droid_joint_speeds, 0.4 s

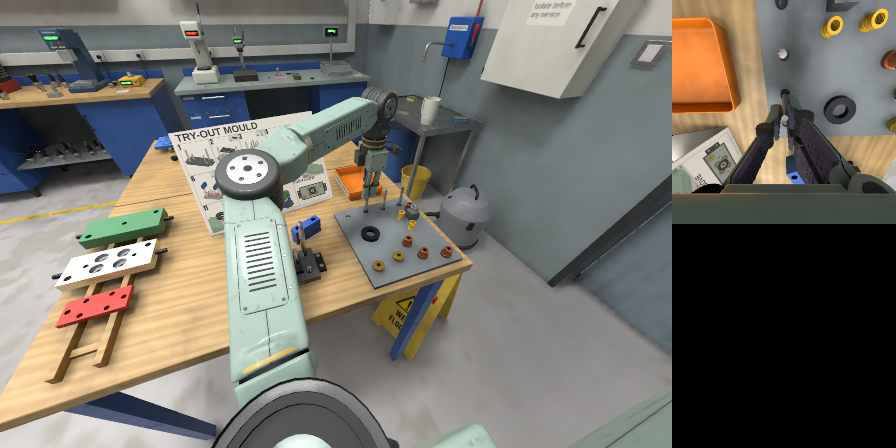R joints -5 108 89 70 73 97 27, 750 -313 97, 1 0 -100, -100 4 -1, 7. Torso joints 619. Base. Camera 235 -28 495, 69 -24 -68, -33 -94 0

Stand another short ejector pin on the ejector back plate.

[-0.29, 0.16, -0.16, 0.07, -0.12, 0.17, 0.15, 0.94, 0.000, 0.000, 0.000, 0.000]
